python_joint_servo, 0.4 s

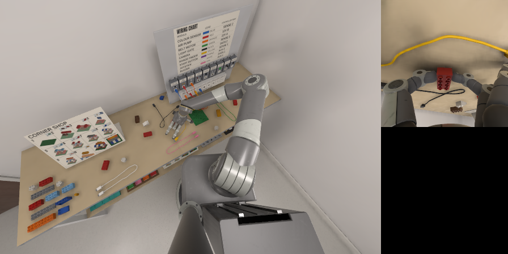R joints 31 81 56 113 -112 42 -79, 530 232 9, 12 32 -94, -90 44 4, 26, tips 0 -27 158, 30 126 156, 0 23 160, -30 118 162. Torso joints 852. Base. Head -4 62. Camera 4 152 922, 47 -3 -88, -7 -100 0
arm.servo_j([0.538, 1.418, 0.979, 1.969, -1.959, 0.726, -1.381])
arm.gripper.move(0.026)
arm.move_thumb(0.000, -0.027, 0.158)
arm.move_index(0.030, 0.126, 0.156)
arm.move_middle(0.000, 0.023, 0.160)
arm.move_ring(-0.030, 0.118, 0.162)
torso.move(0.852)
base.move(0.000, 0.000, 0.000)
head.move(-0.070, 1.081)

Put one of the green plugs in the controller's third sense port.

arm.servo_j([0.540, 1.420, 0.973, 1.966, -1.952, 0.718, -1.395])
arm.gripper.move(0.012)
arm.move_thumb(0.000, -0.026, 0.157)
arm.move_index(0.030, 0.127, 0.155)
arm.move_middle(0.000, 0.020, 0.159)
arm.move_ring(-0.030, 0.119, 0.161)
head.move(-0.068, 1.081)
